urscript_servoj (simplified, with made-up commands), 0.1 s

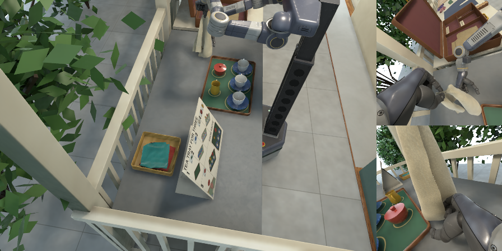R joints 44 55 -92 56 127 -60 -33, 492 -84 74, -49 62 -62, 78 62 0, 31, tips 15 15 125, 15 78 125, 6 43 74, -10 41 66, -21 39 60. L joints 13 101 -90 74 97 -61 6, 536 -65 312, -4 7 -100, -56 83 8, 0, tips 16 -40 123, 17 -55 124, 7 -45 63, -10 -43 56, -22 -42 51. Torso joints 638. Base. Camera 128 1402 1270, 19 -54 -82, -94 -33 0
right: servoj([0.7674, 0.9571, -1.6108, 0.9828, 2.2251, -1.0493, -0.5787])
right: rq_move(173)
right: set_thumb([0.015, 0.015, 0.125])
right: set_index([0.015, 0.078, 0.125])
right: set_middle([0.006, 0.043, 0.074])
right: set_ring([-0.010, 0.041, 0.066])
right: set_little([-0.021, 0.039, 0.060])
left: servoj([0.2289, 1.7647, -1.5661, 1.2918, 1.6927, -1.0628, 0.1061])
left: rq_move(255)
left: set_thumb([0.016, -0.040, 0.123])
left: set_index([0.017, -0.055, 0.124])
left: set_middle([0.007, -0.045, 0.063])
left: set_ring([-0.010, -0.043, 0.056])
left: set_little([-0.022, -0.042, 0.051])
set_torso([0.638])
set_base([0.000, 0.000, 0.0000])

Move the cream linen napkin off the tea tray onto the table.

right: servoj([0.7637, 0.9569, -1.6089, 0.9819, 2.2246, -1.0483, -0.5772])
right: rq_move(189)
right: set_thumb([0.015, 0.019, 0.125])
right: set_index([0.015, 0.073, 0.125])
left: set_thumb([0.016, -0.046, 0.121])
left: set_index([0.018, -0.049, 0.122])
left: set_little([-0.021, -0.042, 0.051])
